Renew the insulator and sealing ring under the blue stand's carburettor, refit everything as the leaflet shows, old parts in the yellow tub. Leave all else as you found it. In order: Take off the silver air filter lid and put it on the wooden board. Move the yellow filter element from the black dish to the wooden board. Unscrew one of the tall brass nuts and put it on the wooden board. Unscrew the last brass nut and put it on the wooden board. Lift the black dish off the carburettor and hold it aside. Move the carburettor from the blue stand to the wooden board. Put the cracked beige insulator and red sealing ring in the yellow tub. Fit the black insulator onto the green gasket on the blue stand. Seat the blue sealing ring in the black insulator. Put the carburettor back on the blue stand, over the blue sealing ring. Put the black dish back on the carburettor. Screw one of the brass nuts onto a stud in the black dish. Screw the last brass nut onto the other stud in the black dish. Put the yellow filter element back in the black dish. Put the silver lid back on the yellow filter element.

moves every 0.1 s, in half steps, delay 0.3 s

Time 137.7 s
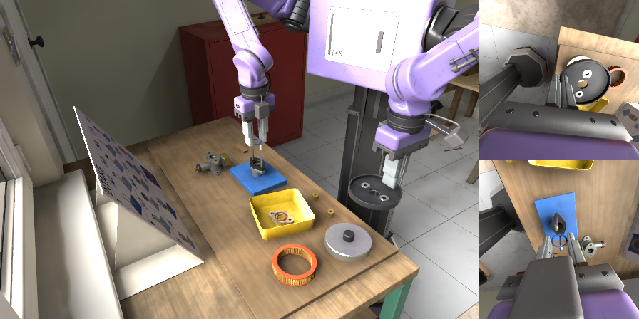C533 R503617448500600500412500453033e485516517 L569608387500600500412500453004e639508395

R501542501
R501520501
hold
hold
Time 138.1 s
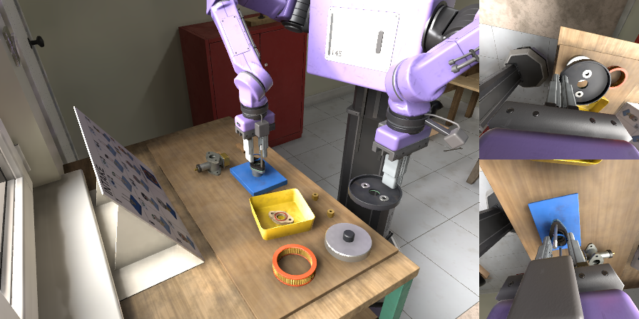C533 R503629448500600500412500453033e483523512 L569608387500600500412500453004e639508395

R500500500
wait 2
R503506500
R503510500
R503510500
R501506501500500500506
